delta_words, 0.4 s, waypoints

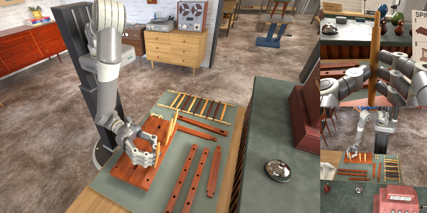R -52 536 365, 77 17 -62, -62 -5 -78, 8, tips 0 -16 175, 30 15 177, 0 15 178, -30 15 178. Base. Camera 1500, -3 64 77, 100 5 0

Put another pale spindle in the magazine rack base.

R down 1 tipaway 0 open 11t500493500i500506500m500507500r500507500 B500500500
